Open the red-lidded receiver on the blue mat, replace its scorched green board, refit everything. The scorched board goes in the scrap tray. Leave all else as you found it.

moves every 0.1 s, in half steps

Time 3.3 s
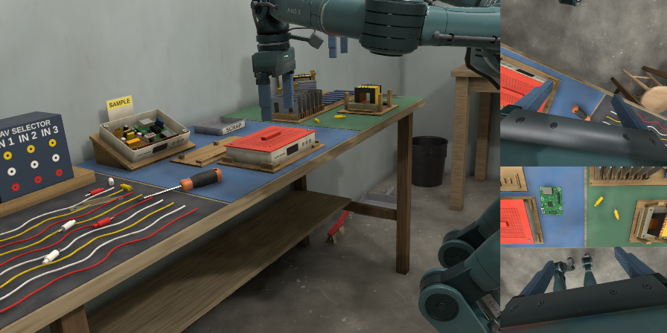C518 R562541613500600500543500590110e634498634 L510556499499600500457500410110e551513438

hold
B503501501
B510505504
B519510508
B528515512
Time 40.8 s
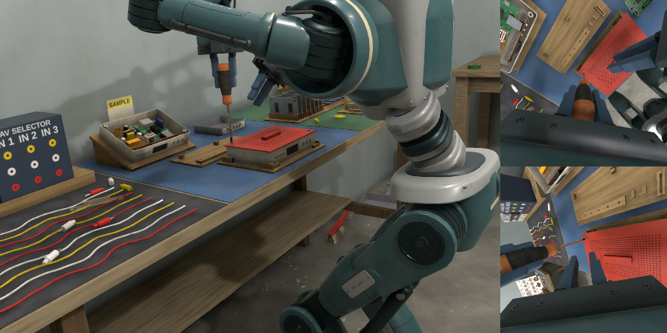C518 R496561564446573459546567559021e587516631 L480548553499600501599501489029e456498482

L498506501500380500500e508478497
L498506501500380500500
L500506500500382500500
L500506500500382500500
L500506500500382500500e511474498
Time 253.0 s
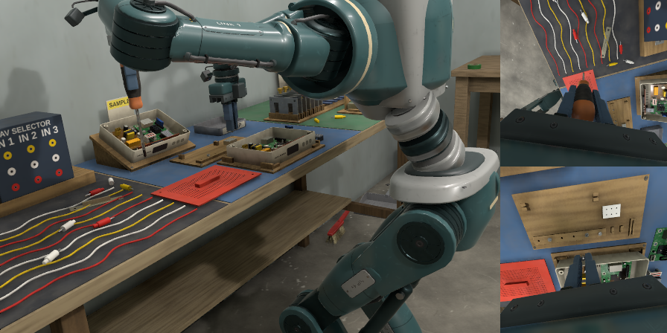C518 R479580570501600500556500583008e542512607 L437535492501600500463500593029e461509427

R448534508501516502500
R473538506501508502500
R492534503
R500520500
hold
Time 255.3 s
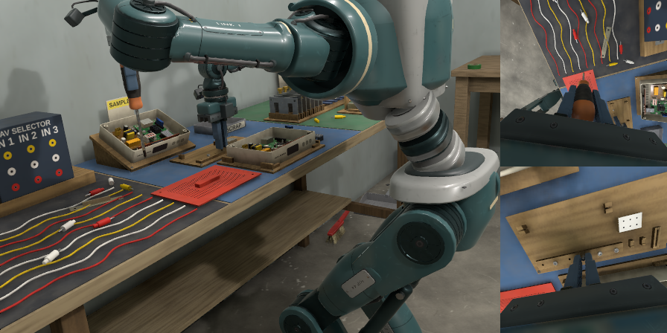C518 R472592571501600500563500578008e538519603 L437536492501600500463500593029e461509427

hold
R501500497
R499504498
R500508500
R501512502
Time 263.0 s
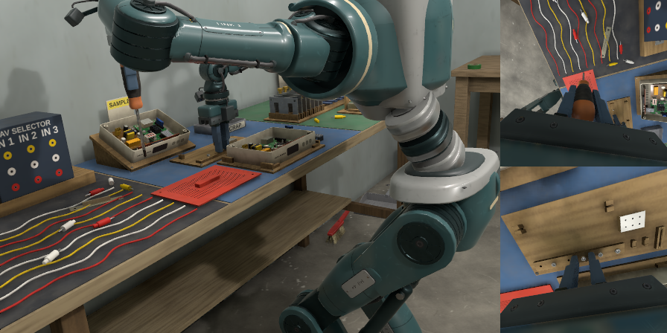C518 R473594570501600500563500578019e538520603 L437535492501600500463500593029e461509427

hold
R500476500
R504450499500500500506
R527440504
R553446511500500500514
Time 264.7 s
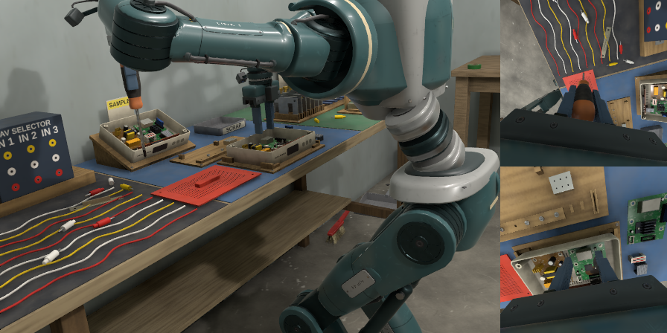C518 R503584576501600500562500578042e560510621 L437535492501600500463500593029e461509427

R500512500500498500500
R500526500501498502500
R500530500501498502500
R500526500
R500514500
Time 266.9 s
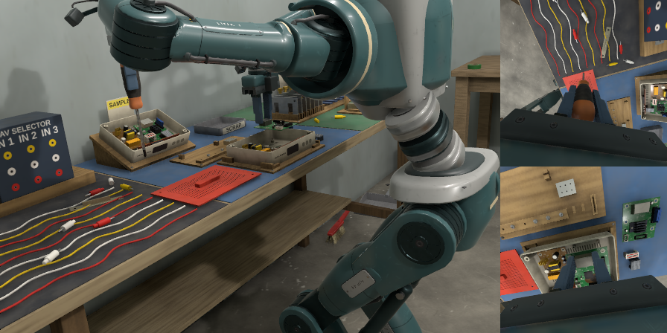C518 R503576576500600500561500579031e561506621 L437535492501600500463500593029e461509427

R500478500e503482498
R500494500
hold
hold
B500500503
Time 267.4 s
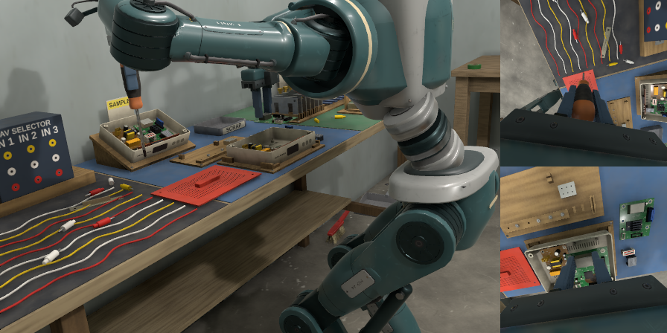C518 R503573576500600500561500579031e562504620 L437535492501600500463500593029e461509427

B500500513
B500500527
B500500540
B500500551
B500500561
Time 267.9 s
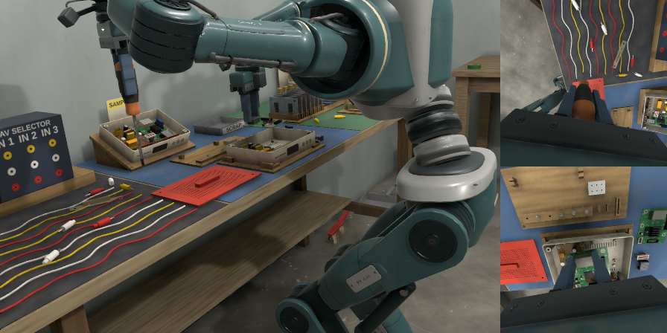C518 R493574566500600500550500587031e548504618 L440535473501600500450500587029e471509414

B500500568
B500500572
B500500572
B500500571
B500500566
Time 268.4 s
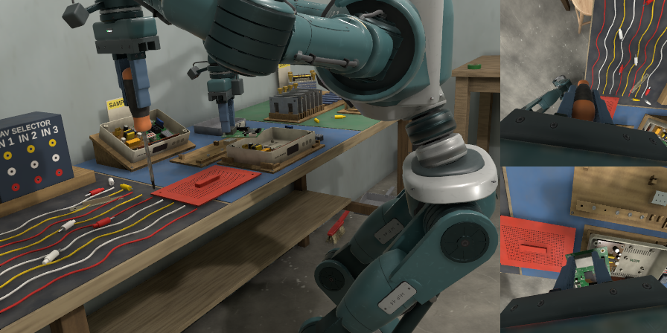C518 R479574541500600500524500597031e518504607 L453535438501600501428500570029e498509390

B500500559
B500500550
B500500539
B500500525
B500500511
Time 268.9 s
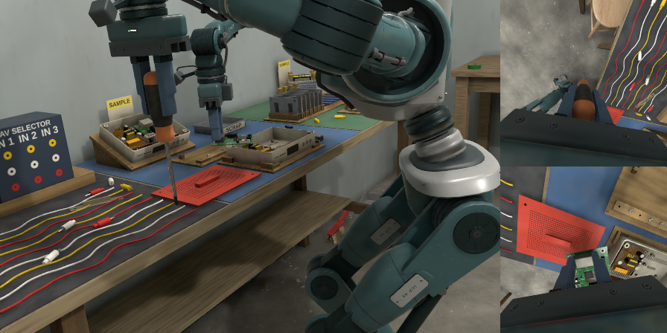C518 R474573527500600501509499600031e500504596 L464535420501600501419500558029e519509379

hold
hold
hold
hold
R498500526500504500500
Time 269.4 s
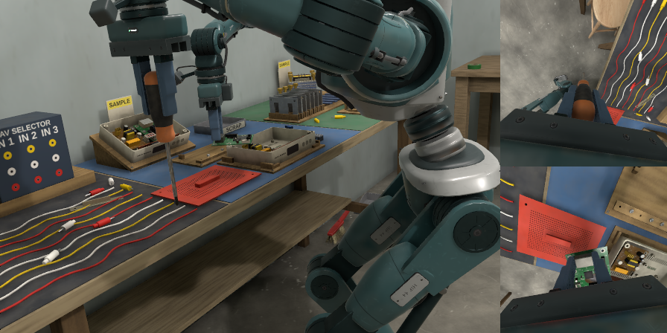C518 R474573527500600500510500600031e500504596 L464535420501600501419500558029e519509379

R494500557500508500500
R492498582500512500500
R491498598500514500500
R491500605502516499500
R489500606502516499500e558502562
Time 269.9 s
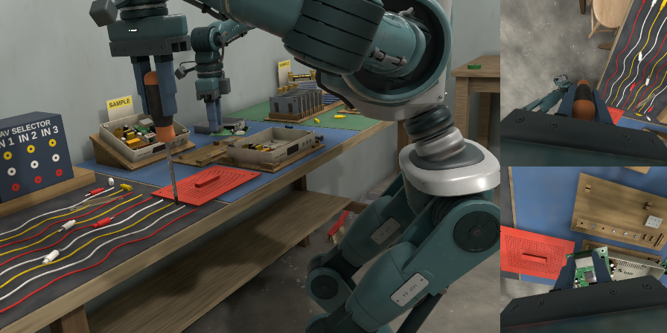C518 R471573552500600500522500597031e511506612 L464535421501600501419500558029e519509378

R488500604500516500500
R489500606500514500500
R489500606502514499500
R489498606502516499500
R491500605502516499500
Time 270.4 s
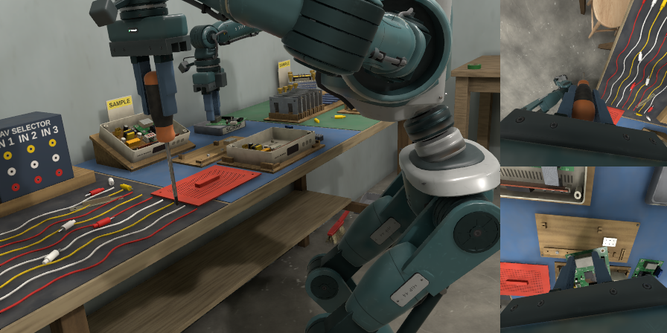C518 R468573579500600500535500594031e526509626 L464535421501600501419500558029e519509379

R491500605503516501500e544506526
R488500604501516502500e538504521
R486498605500516500500e533506517
R489500606502516499500e525508512
R489500606503516501500e521510510
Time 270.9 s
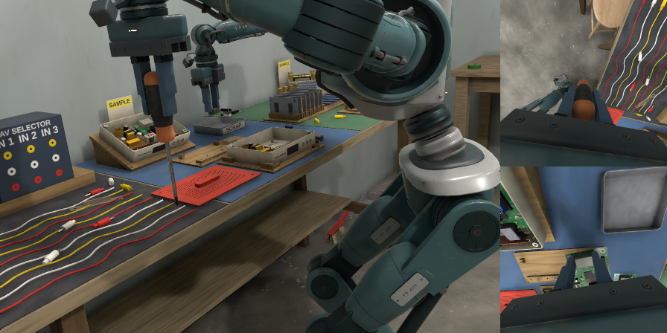C518 R465573611501600500550499586031e536511631 L464535421501600501419500558029e519509378

R489500606501514502500e514508507
R488500604500514500500e507506503
R490500600502516499500e496500498
R491502590502514499500
R491510562501508502500
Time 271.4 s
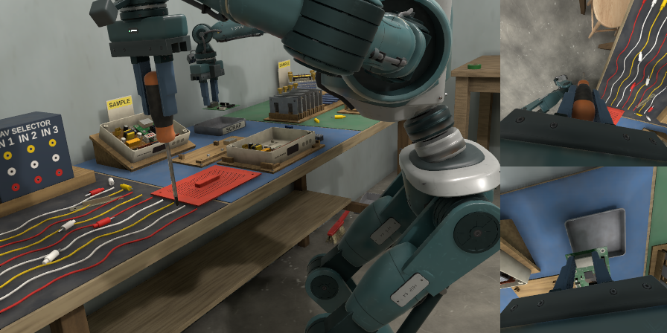C518 R462573638501600500561499579031e537513632 L464535420501600501419500558029e519509379

R496522534501504502500
R499516513
hold
hold
hold
hold
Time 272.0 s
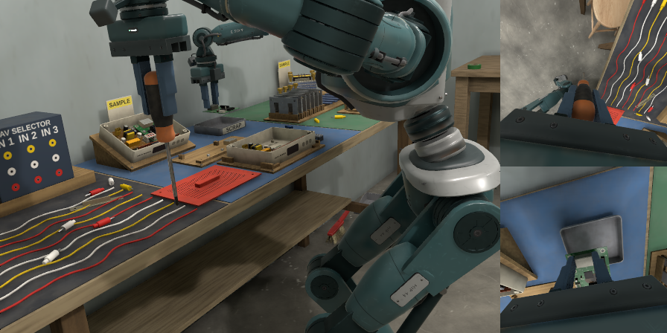C518 R462576640500600501562499578031e536514631 L464535421501600501419500558029e519509379

R497514517500502500500
R493528533
R493544536
R494552531
R496554519500500500500
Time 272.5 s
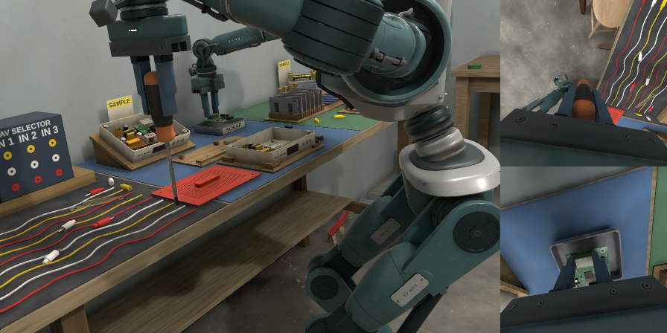C518 R460587648500600500563500578031e533518630 L464535421501600501419500558029e519509379

R499550506
R500538500
R500524500
R500512500
hold
hold
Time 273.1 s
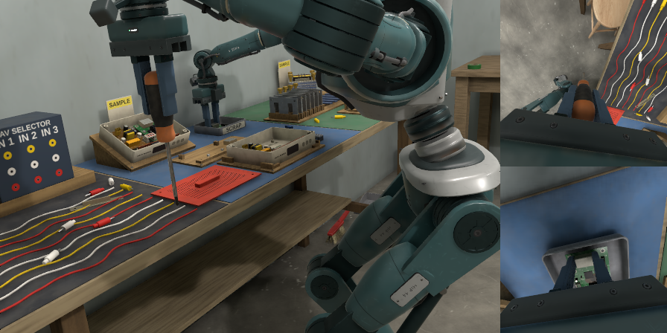C518 R460594648500600500563500578031e531521629 L464535420501600501419500558029e519509379

R502504499500500500513
hold
hold
R501502502
hold
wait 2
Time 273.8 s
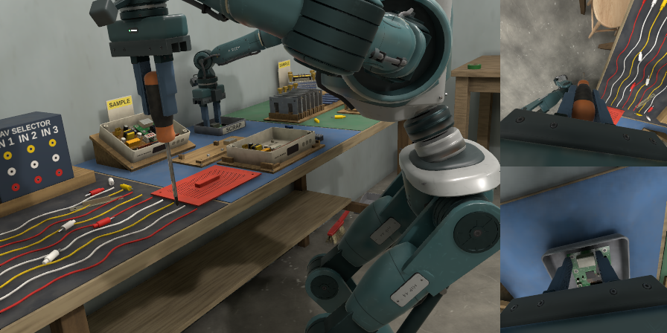C518 R460594648500600500563500578044e531521629 L464535420501600501419500558029e519509379

R500478500
R499450498
R498426489498498501500
R499420474500496500500
R500444442500490500500e513474506
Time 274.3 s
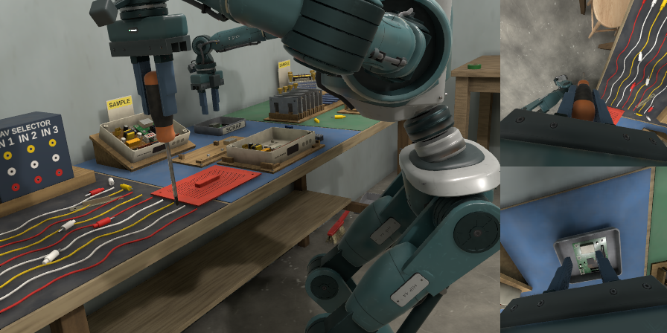C518 R460580646500600500562500579044e534516630 L464535421501600501419500558029e519509379

R502478412499484498500e514478503
R503496400499482498500
R502500398500482500500
R502500398500482500500
R502500398499482498500
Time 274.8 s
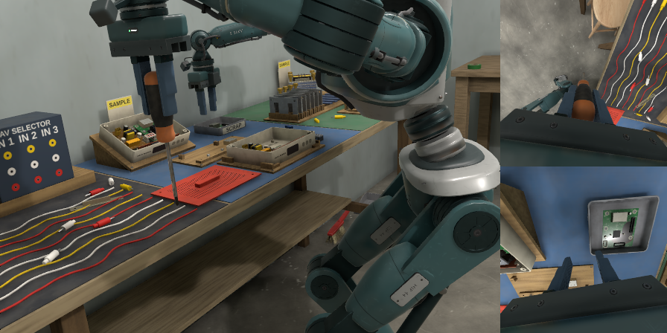C518 R461577619500600501548499588044e535513631 L464535421501600501419500558029e519509379

R502502398499482498500
R502502398498482501500
R503500400498482501500e469490482
R503500400500480500500e463486477
R500500399500480500500e458490473
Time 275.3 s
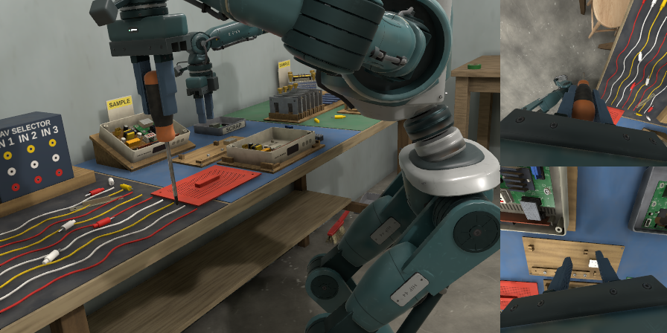C518 R461577591500600501532499595044e527511626 L464535421501600501419500558029e519509378

R501500401499482498500e456494469
R502502405497484499500e456492467
R502502412498484501500
R502500431500488500500
R501500454500492500500
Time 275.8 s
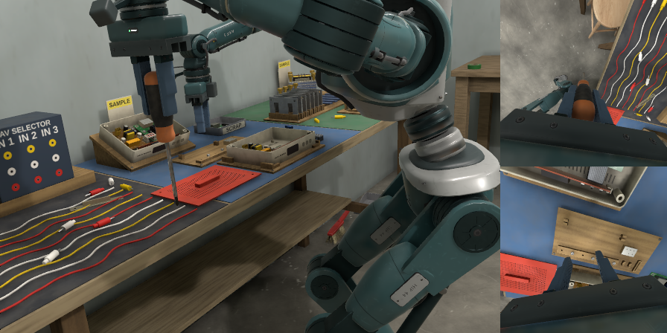C518 R462578567500600501517499599044e515509617 L464535420501600501419500558029e519509378

R500500478
R501500494
hold
hold
B500500499
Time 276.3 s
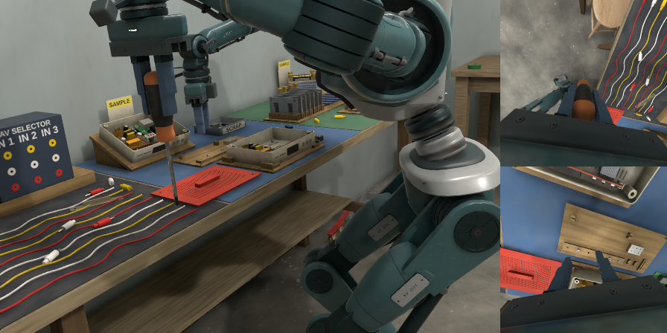C518 R462578564500600501515499599044e514509616 L464535421501600501419500558029e519509378

B500500492
B500500480
B500500466
B500500453
B500500443
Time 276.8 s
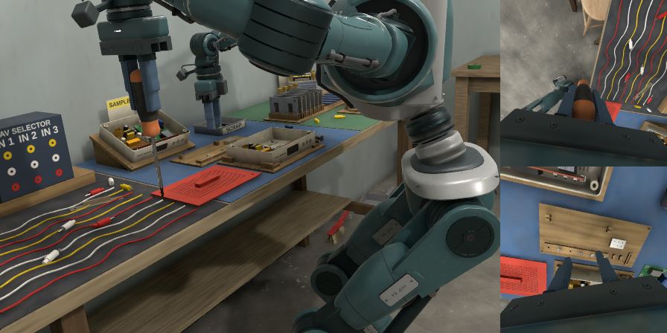C518 R470578577500600501527499596044e525509621 L455535434501600501426500568029e507509384

B500500435
B500500430
B500500428
B500500428
B500500432
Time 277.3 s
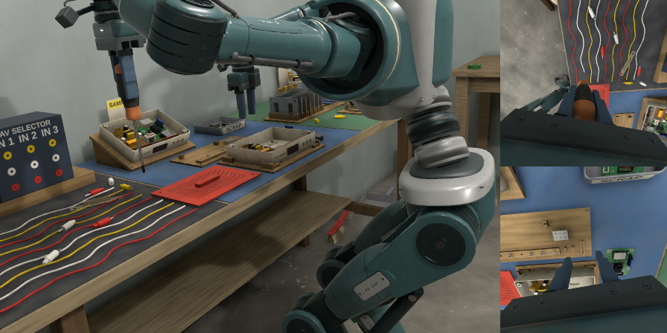C518 R494578602500600501552499585044e559509630 L441535468501600500447500585029e479509406

B499500439
B499500448
B500500458
B501500471
B500500486
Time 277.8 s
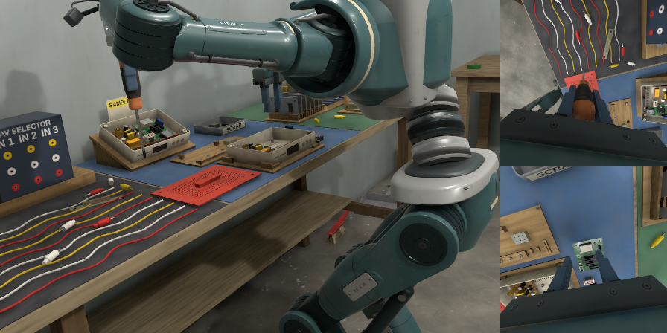C518 R511578613501600500565499576044e582509630 L437535490501600500462500592029e462509425

hold
hold
hold
hold
hold
